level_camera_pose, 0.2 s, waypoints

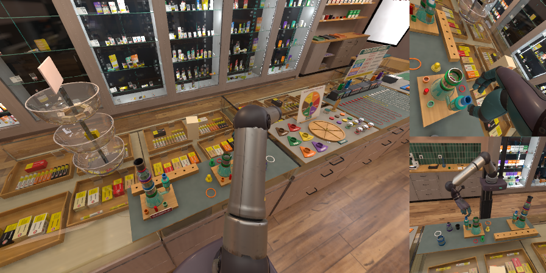R 201 627 656, -1 100 0, -93 -1 36, 32, tips 16 23 125, 24 71 126, 7 70 125, -10 40 66, -22 40 59. Base. Camera 866, 0 67 75, 100 0 0
R550657414499600500407499536032t500500500i500500500m500500500r500500500l500500500 B500500500

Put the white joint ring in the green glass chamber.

R550656414498600500407499536032r500500499
